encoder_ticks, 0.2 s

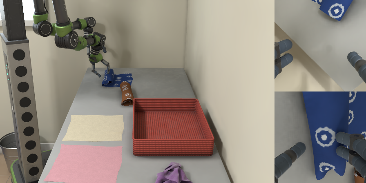R joints -39 4 81 15 -92 65, 416 24 857, 36 -17 -92, 82 -42 40, 44, tips 0 -31 145, 12 31 146, -12 31 146. L joints 12 -4 100 11 -110 -14, 468 236 925, 47 -24 -85, -88 -7 -47, 82, tips 0 50 146, 12 -49 147, -12 -49 147. Torso joints 786. Base. Camera -360 -2001 1587, 42 83 -37, 89 -45 0
1603,2096,2969,2220,1006,2793,44,0,-31,145,12,31,146,-12,31,146,2184,1997,3190,2174,795,1891,82,0,50,146,12,-49,147,-12,-49,147,786,0,0,2048

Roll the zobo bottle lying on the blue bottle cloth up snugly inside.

1632,2114,2938,2220,1009,2760,44,0,-31,145,12,29,147,-12,30,147,2184,1998,3190,2174,794,1891,82,0,50,146,12,-49,147,-12,-49,147,785,0,0,2048
